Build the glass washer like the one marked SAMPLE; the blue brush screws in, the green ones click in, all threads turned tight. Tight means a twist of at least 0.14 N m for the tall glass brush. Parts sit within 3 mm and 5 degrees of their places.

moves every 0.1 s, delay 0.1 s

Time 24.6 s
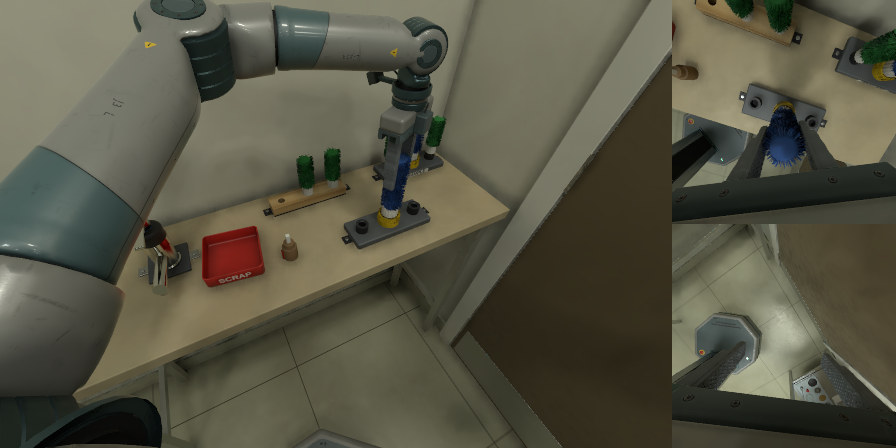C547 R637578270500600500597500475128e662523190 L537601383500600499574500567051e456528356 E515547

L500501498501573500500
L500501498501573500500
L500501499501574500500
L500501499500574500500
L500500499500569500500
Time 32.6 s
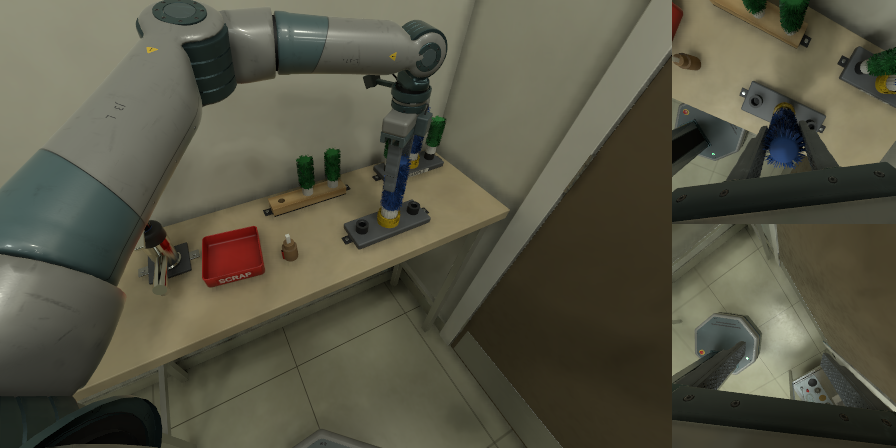C547 R637578270500600500597500475128e662524190 L537602383500600500566500575051e456529356 E515547

L501499497500575500500
L501499497500575500500
L501499497500575500500
L500499497500575500500
L500499497500575500500e505506501
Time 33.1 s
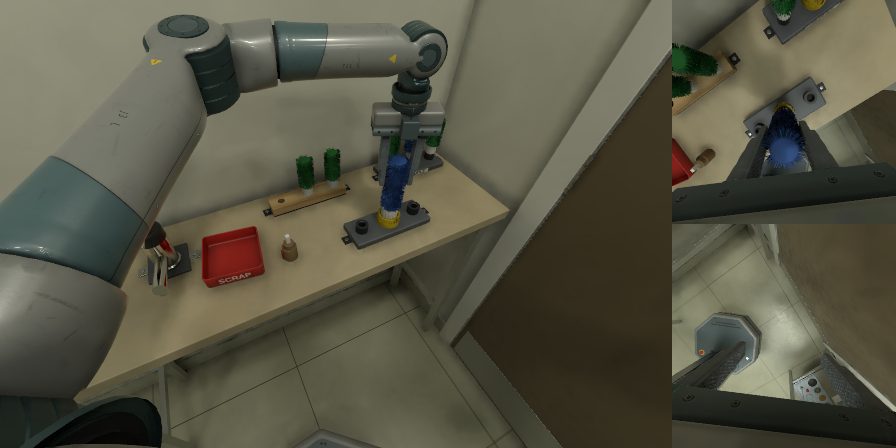C547 R637579270500600500597500475128e662524190 L537602383500600500598500481051e456533357 E515547

L500499497500571500500
L499499497500552500500
hold
L499499497500512500500
hold
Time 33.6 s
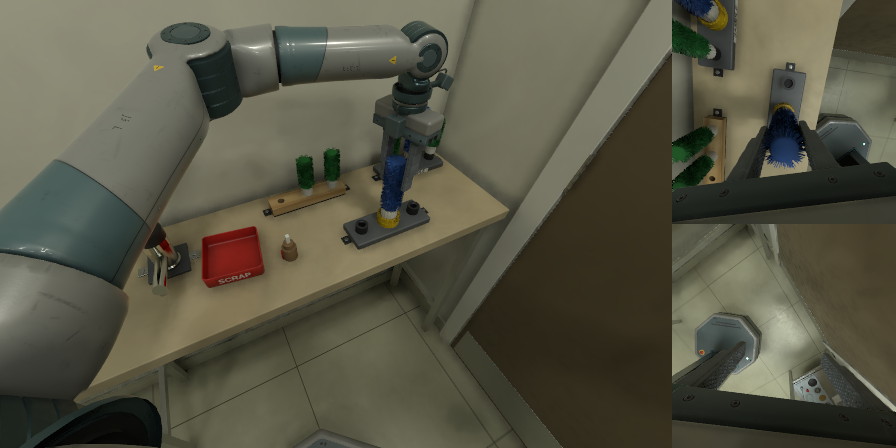C547 R637579270500600500597500475128e662524190 L537602383500600500567500425051e456534357 E515547

hold
hold
L498499499
hold
hold
hold
L498499499500500500500
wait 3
L498499499500499500510
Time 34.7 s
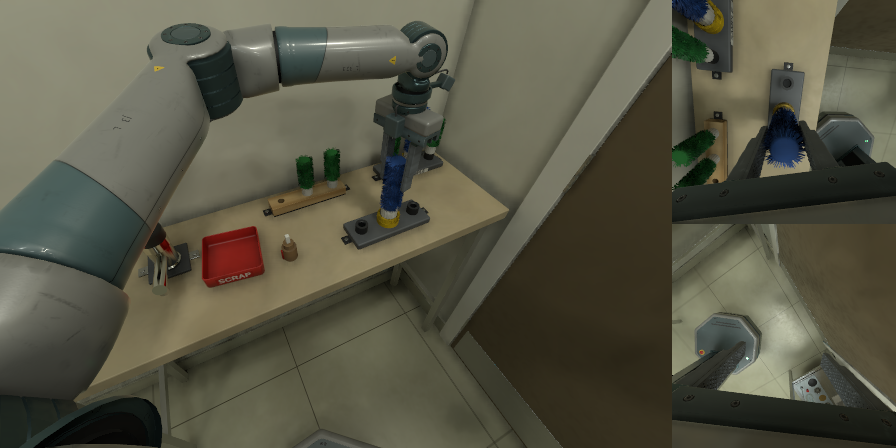C547 R637579270500600500597500475128e662524190 L537603384500600500564500423051e456534357 E515547

L498499499500499500509
hold
hold
L500499499500495500500
L500499498500476500500
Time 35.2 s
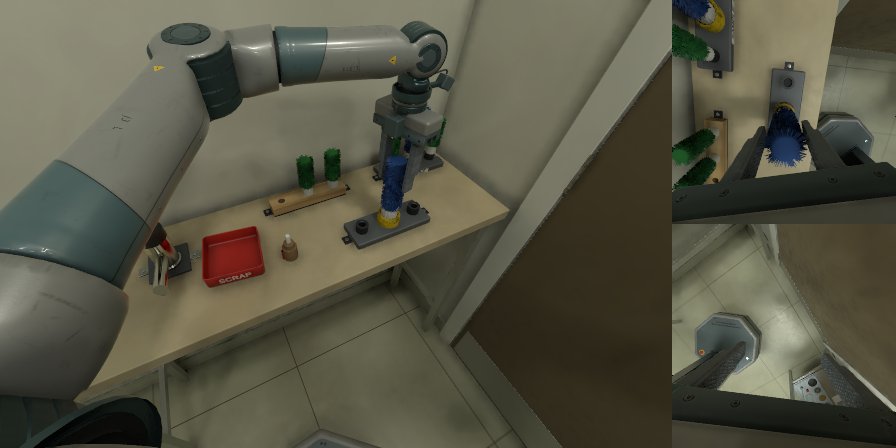C547 R637579270500600500597500475128e662524190 L537602384500600500565500424060e456534357 E515547

L499499497500456500500
L499499497500439500500
L499499498500431500500
L499499499500428500500
L499499499500426500500e503491498
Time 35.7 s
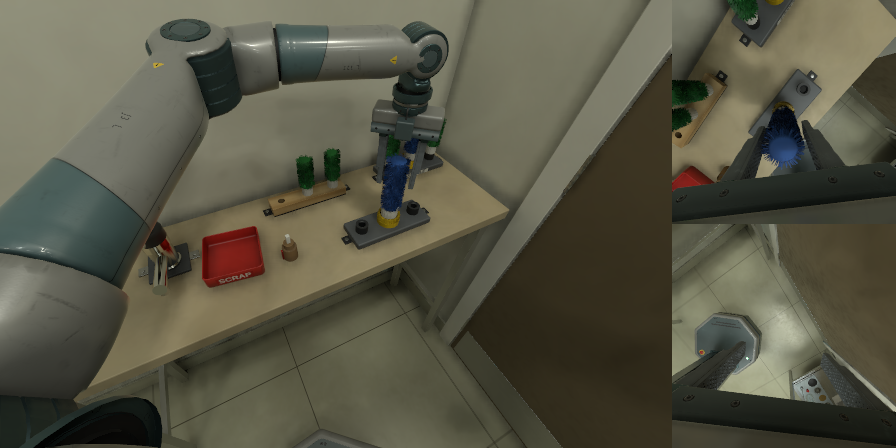C547 R637579270500600500597500475128e662524190 L537603383500600500600500491060e456533357 E515547

L499499499500426500500
L499499499500425500500
L499499499500425500500
L498499499500425499500
L499498500500426499500
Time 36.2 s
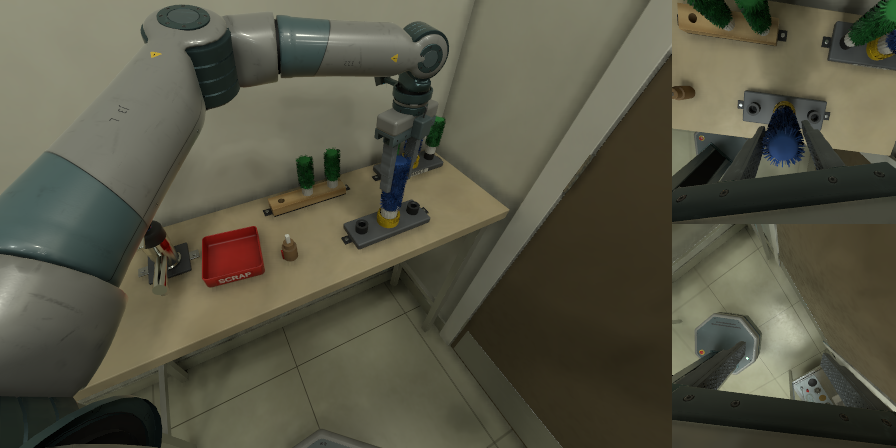C547 R637579270500600500597500475128e662524190 L537602383500600499559500581060e456529356 E515547

L498499500500426500500e503489497
L499499499500425500500
L499499499500425500500
L499498499500425500500
L498499499500426500500
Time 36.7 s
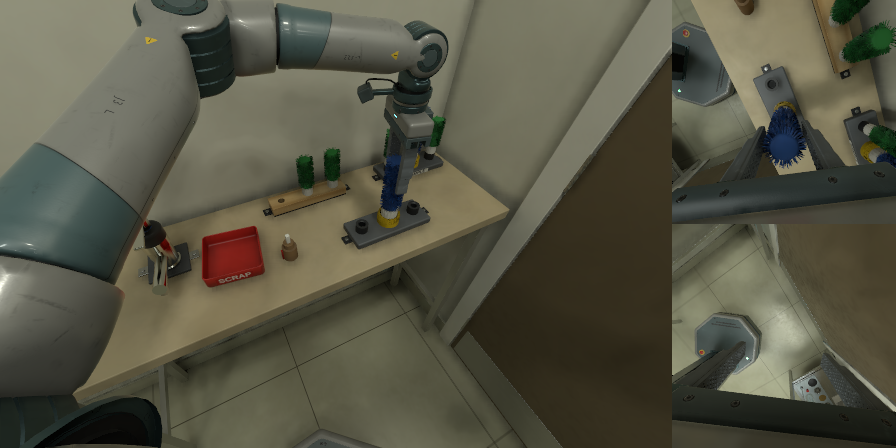C547 R637578270500600500597500475128e662523190 L537602383500600500470500595060e457525355 E515547

L498499499500426500500
L499499499500426500500
L499499499501425500500e508485495
L499499499500425500500
L499498500500425500500
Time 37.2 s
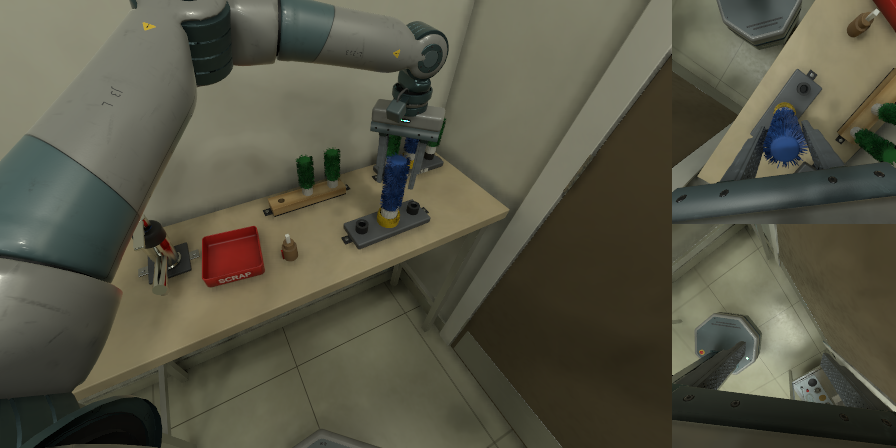C547 R637578270500600500597500475128e662523190 L537602383500600500403500523060e458521354 E515547

L498499499500425500500
L498499500500426500500
L498499499500426500500
L499499499500426500500e512483492
L499498499500428500500
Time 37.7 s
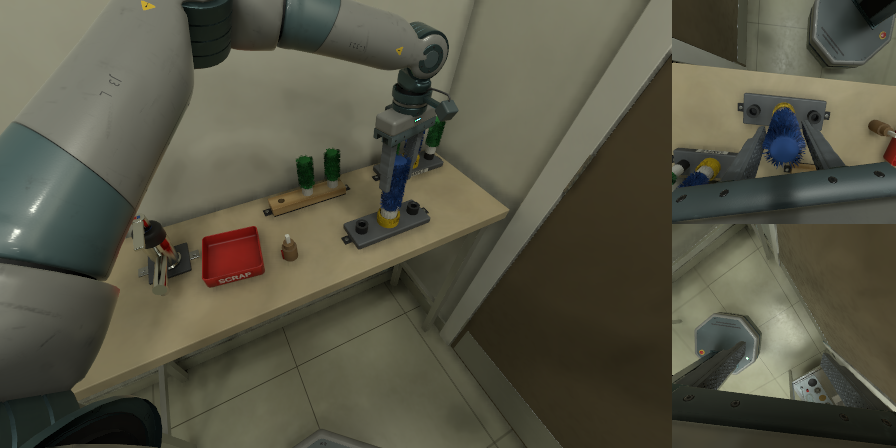C547 R637579270500600500597500475128e662524190 L537602383500600500431500428060e460515352 E515547

L499499499500446500500
L499499499500468500500
hold
L498499500500496500487
hold
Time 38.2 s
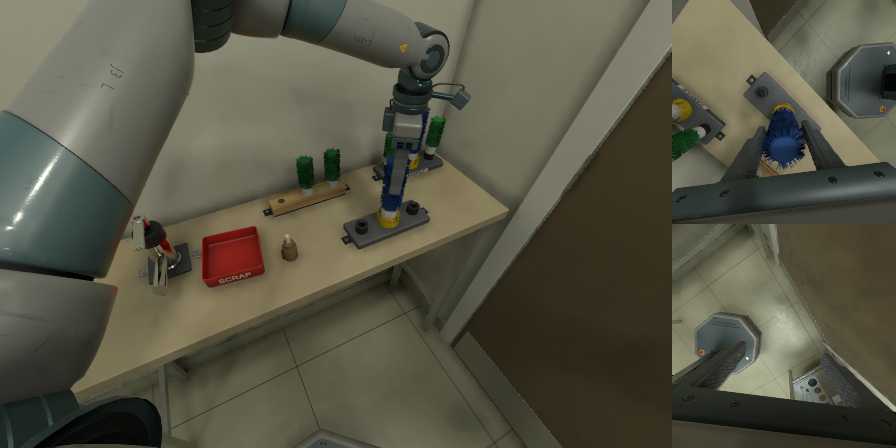C547 R637579270500600500597500475128e662524190 L537603383500600500482500402051e463509349 E515547

hold
hold
L498499499500501500495
hold
hold
L499499499500500500500
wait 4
L499499498
hold
hold
L499499498500522500500
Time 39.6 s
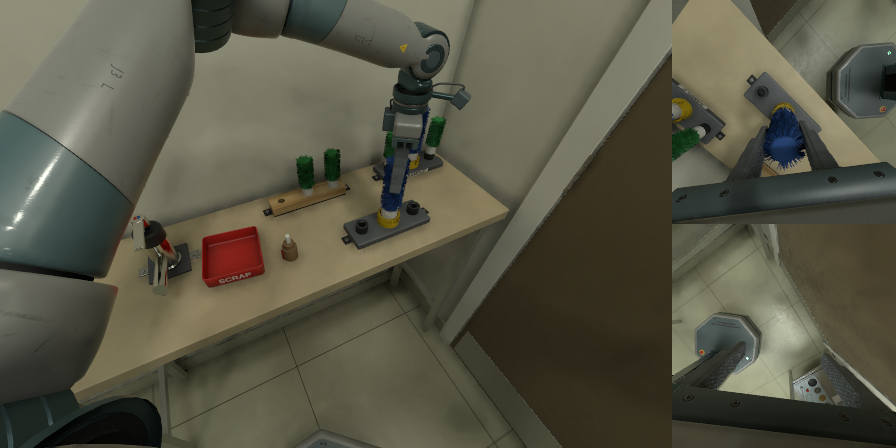C547 R637579270500600500597500475128e662524190 L537603383500600500482500402051e463509349 E515547

L499499498500544500500
L499499498500562500500
L499499498500568500500
L499499499500570500500
L499499499500571500500
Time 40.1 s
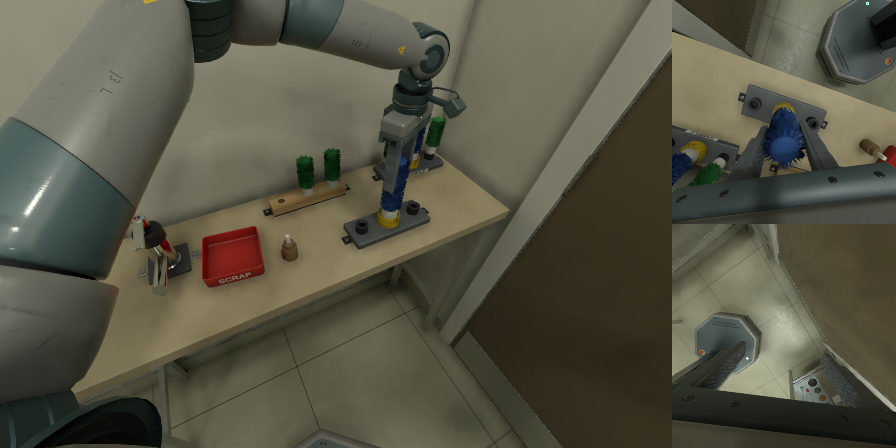C547 R637579270500600500597500475128e662524190 L537603383500600500426500432051e461515351 E515547

L499499499500571500500
L499499499500571500500
L500499499500571500500
L500499499500571500500e499514504
L500499499500571500500
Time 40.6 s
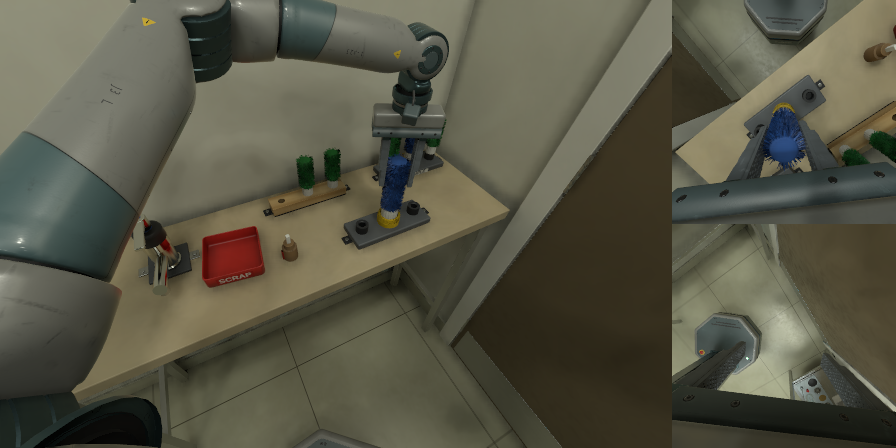C547 R637579270500600500597500475128e662524190 L537603383500600500403500524051e458521354 E515547

L501499499500571500500
L501499499500571500500
L501499499500571500500
L501499499500571500500e501512503
L501499498500571500500
